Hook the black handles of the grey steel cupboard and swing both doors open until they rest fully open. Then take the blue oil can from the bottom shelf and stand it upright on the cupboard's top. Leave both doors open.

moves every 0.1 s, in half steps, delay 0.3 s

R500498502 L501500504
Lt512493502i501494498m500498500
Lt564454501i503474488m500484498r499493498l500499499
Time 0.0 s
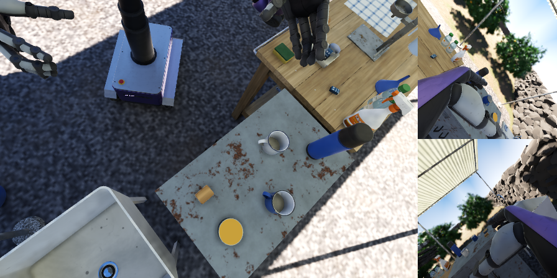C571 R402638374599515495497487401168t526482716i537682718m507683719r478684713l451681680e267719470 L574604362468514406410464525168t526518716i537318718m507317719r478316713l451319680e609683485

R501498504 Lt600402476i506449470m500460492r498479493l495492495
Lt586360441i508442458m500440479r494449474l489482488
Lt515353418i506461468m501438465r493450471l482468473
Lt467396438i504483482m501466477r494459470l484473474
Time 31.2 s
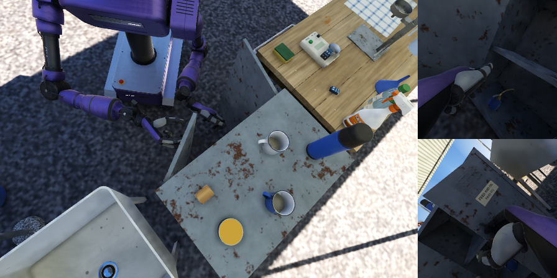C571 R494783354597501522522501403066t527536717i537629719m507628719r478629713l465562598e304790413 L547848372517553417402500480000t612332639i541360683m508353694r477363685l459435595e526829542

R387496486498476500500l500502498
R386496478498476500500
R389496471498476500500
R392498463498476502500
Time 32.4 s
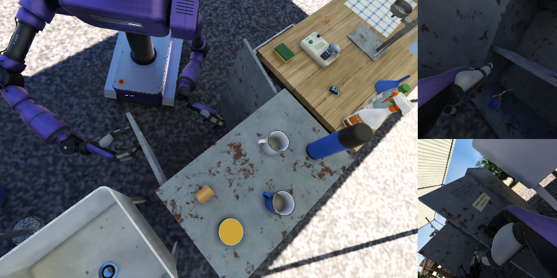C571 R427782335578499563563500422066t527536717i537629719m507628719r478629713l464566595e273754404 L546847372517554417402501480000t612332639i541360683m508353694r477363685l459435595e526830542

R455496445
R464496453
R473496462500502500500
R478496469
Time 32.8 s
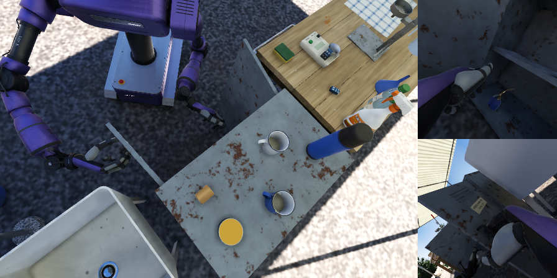C571 R413783321574500567567499426066t527536717i537629719m507628719r478629713l464566595e282752399 L546847372517553417402501480000t612332639i541360683m508353694r477363685l459435595e526830542

R483494475500504500500
R487496480
hold
hold
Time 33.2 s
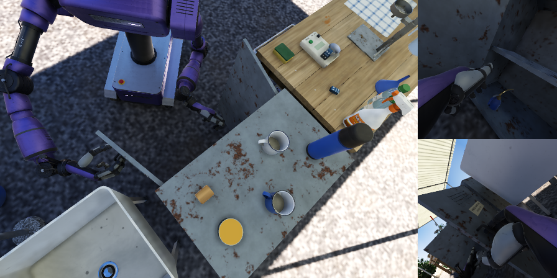C571 R409782314575500566566500425067t527536717i537629719m507628719r478629713l464566595e287752397 L547848372517554417402500480000t612332639i541360683m508353694r477363685l459435595e526830542

hold
hold
Lt501501501i500499502
Lt515522515i500494515m500497504r500503499
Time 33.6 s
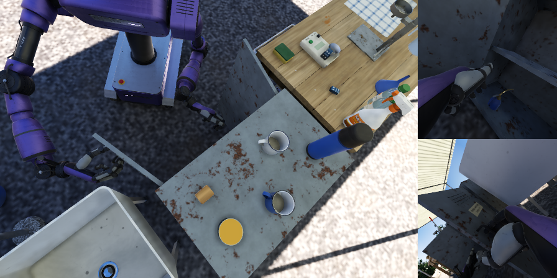C571 R408782312575500566566500425067t527536717i537630719m507628719r478629713l464566595e289752397 L547847372517553417402501480000t612332639i541360683m508353694r477363685l459435595e526830542

Lt518572548i500480531m501493509r501520492l500500502
Lt483624571i501460528m502476520r503550469l502499504
Lt413652561i502460513m502475518r505556450l504498507
Lt408611531i500484504m502476513r505540444l504497506
L500498502498500500500t438558504i499506504m501488505r503517464l502497505
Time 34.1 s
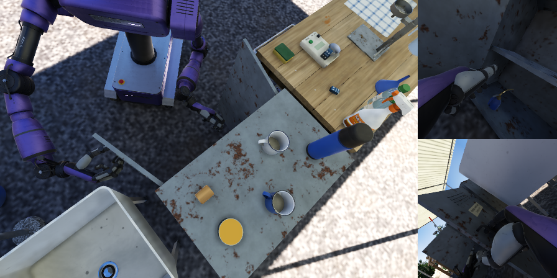C571 R408782312575500566566500425067t527536717i537630719m507628719r478629713l464566595e288752397 L547847372517553417402500480008t632378672i541343710m509347702r477377679l459435596e526829542

Lt475522495i499506502r501505485
Lt486509497r500502495
R500496502500504500500 L502502498500498502500t491494500i500504500m500505500
R502496502500512500500 L503512492502490502500t496483501i500514501m500512500r500500498e504514458
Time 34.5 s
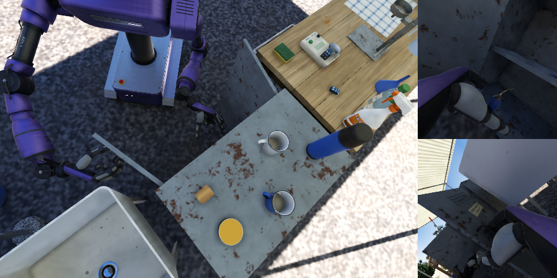C571 R408782312575500566566500425067t527536717i537630719m507628719r478629713l464566595e288752397 L546847372517553417402501480167t538512718i541320719m511318719r483429619l462432603e526829542

R506498501500520500500 L506522485504482503500i500515501m500512500e512522429
R508498501500530500500 L509534475504474503500t500489500i500511500m500512500e510530398
R508500501500536500500 L514544470507468505500i500503500m500512500e509532378
R503500496500540500500 L517548464507466505500i500504500m500505500e492532370
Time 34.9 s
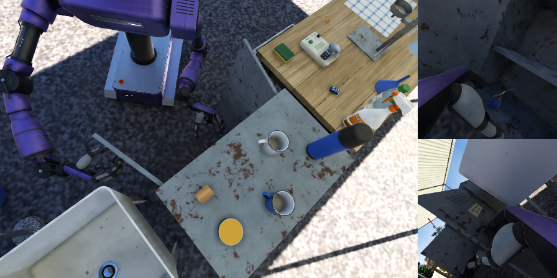C571 R408782312578500562562500422066t527536717i536629719m507628719r478629713l464566595e281752400 L547849371520554418403500476150t526504718i541330720m511326719r483430616l462431604e527831536

R494496485500540500500 L522548459509466505500m500505500e459530373
R465498463500536500500 L526554455509466507500t500494500i500502500m500501500r500500499l501500499e436526378
R437498443500530498500 L531554452509466507500t500499500i501501500m500502500r500500499l501500500e432518376
R413500446500516498500 L537558449509466507500t500494500i500502500m500503500r500500498l501500499e439510371
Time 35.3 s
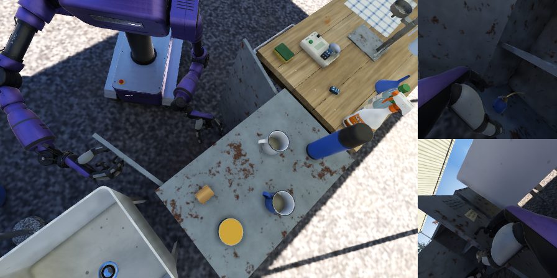C571 R411782310590500543543499410066t527536717i536628719m507628719r478629713l464566595e267755407 L551858366536555425410499456134t527497718i541337720m511338719r483430616l462431604e527836518

R412500466 L542560447509466507500t500503500i500501500m500501500r500500501l500500501e448500366
R424498477 L544560445509468507500r500500501e460492367
R447498487 L544554447507472507500e472484377
R475498494 L538544459505480509500
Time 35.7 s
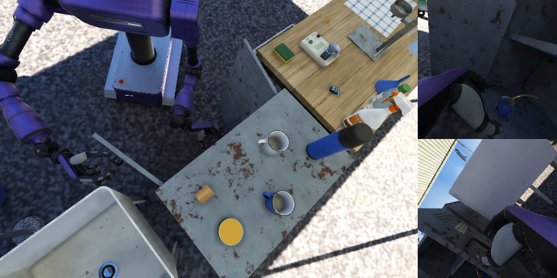C571 R397782298597501523523499403066t527535717i536628719m507628719r478629713l464566595e256757415 L560872355554560441427499432127t527493718i541340720m511340719r483430615l463431603e512840487

L528528470503488506500
R500496502500500500500 L514512486
hold
hold
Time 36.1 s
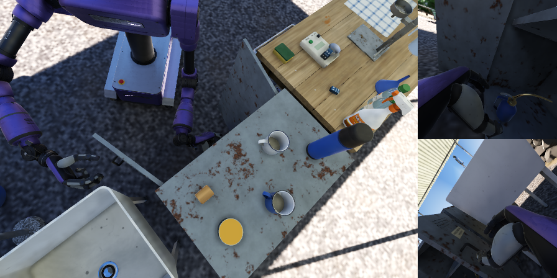C571 R388782295597500523523499403066t527535717i536628719m507628719r478629713l464566595e255756415 L570884346563564456442500418130t527496718i541340720m511340719r483430616l462431604e507836466

L500496500500502502500
L505500497500500502500t500495500i500504500m500505500
L520512485
L536524473i500504500m500505500
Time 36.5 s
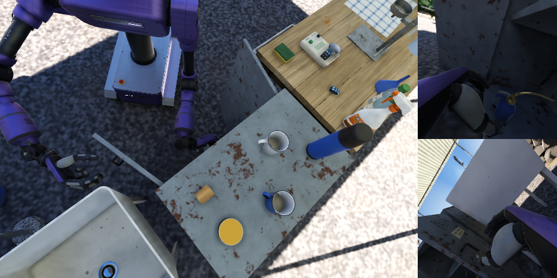C571 R388782295597500523523500403066t527535717i536628719m507628719r478629713l464566595e255756415 L571885345562565457443500418130t527496718i541340720m511340719r483430616l462431604e507836466

R500498500 L547532466t500496500i500504500m500505500
L549534466502502502500t500496500i500504500m500505500e525484453
L551532467t500496500i500504500m500505500
L549530466499502504500t499496500i500504500m500505500
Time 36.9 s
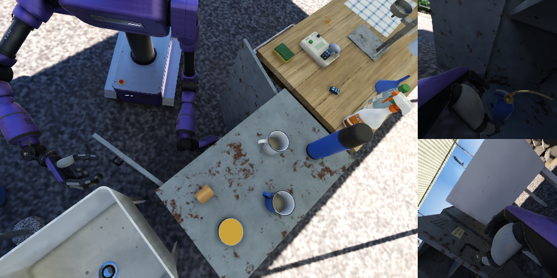C571 R388782295597500523523500403066t527535717i536628719m507628719r478629713l464566595e254756415 L576889341562565457443500418121t527492718i541344720m511345719r483430616l462431604e509835460

L540526471t499496500i500504500m500505500
L529518480t500496500i500504500m500505500
L515508492t500496500i500504500m500505500
R502498502 Lt500496500i500504500m500505500
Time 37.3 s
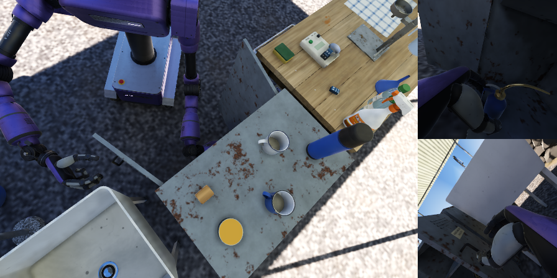C571 R388782295597500523523500403066t527535717i536628719m507628719r478629713l464566595e254756415 L587897333562565457443500418110t526487718i541350720m511352719r483430616l462431604e514831451

Lt500496500i500504500m500505500
Lt500496500i500505500m500505500
Lt500496500i500505500m500505500
Lt500496500i500505500m500505500
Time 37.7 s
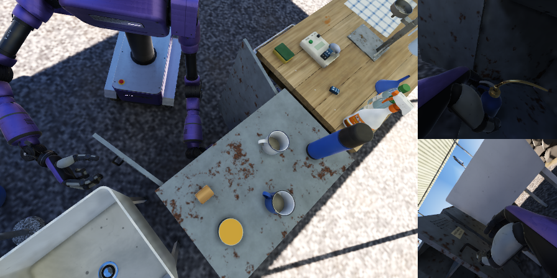C571 R388782295597500523523500403066t527535717i536628719m507628719r478629713l464566595e255756415 L590899331561566457443499418100t526482718i541355720m511358719r483430616l462431604e514831450

Lt500496500i500505500m500505500
Lt500496500i500505500m500505500
Lt500496500i500505500m500505500
Lt500496500i500505500m500505500
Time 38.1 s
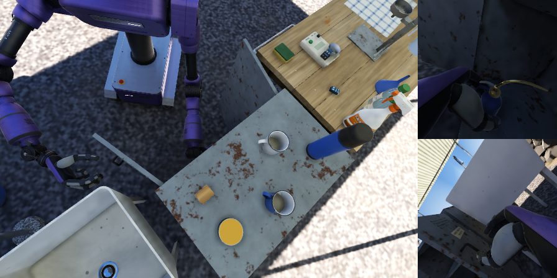C571 R388782295597500523523500403066t527535717i536628719m507628719r478629713l464566595e255756415 L589899331561566457443499418090t526478718i541360720m511364719r483430616l462431604e514831450

Lt500495500i500505500m500505500
Lt500495500i500505500m501500500
Lt500495500i500506500m500498500
Lt500501500i501506500
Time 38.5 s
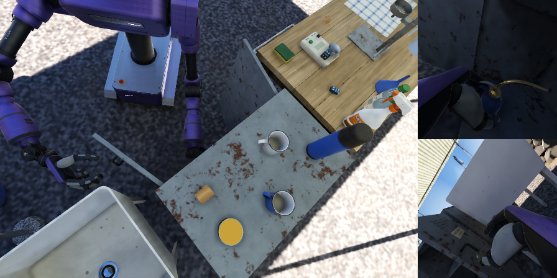C571 R388782295597500523523500403066t527535717i536628719m507628719r478629713l464566595e255756415 L589899331561566457443499418078t526473718i541367720m511370720r483430616l462431604e515831450

Lt500499500i500501500m500501500
Lt501486498i499506498m500508498r500499497l501500498
Lt502473495i499511497m500513496r500500495l501499495
Lt502466493i499516496m499516495r500500495
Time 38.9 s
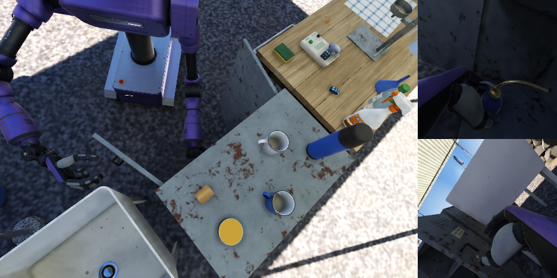C571 R388782295597500523523500403066t527535717i536628719m507628719r478629713l464566595e255756415 L589899331561566457443499418074t526471718i542372720m511369720r483430616l462431604e514831450

Li499516497r500500495l501499496
Lt502467494i498517497m500516496r500499495l501499496
Lm500516496r500499495l501499496
Lr500499495l501499496
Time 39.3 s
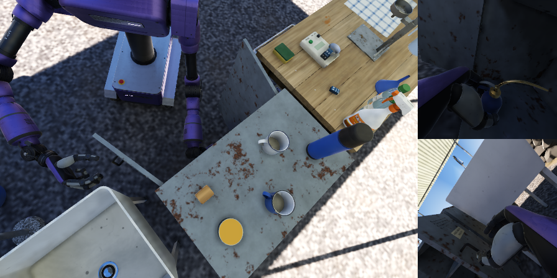C571 R388782295597500523523500403066t527535717i536628719m507628719r478629713l464566595e255756415 L589899331561566457443499418069t527468717i542373719m511372719r483430611l463430600e514831450

Lr499499495l500499496
L500496498
Lr499499495l500499496
hold
